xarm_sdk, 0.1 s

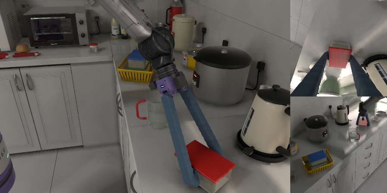R 865 -347 34, 29 -48 -83, 86 51 1, 109. Camera 579 -850 595, 16 86 -49, 98 -18 0
arm.set_servo_cartesian([864.7, -346.9, 33.8, 179.6, 34.0, 120.8])
arm.set_gripper_position(485)

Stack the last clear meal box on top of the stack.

arm.set_servo_cartesian([864.4, -347.7, 34.0, 179.7, 34.0, 120.8])
arm.set_gripper_position(307)
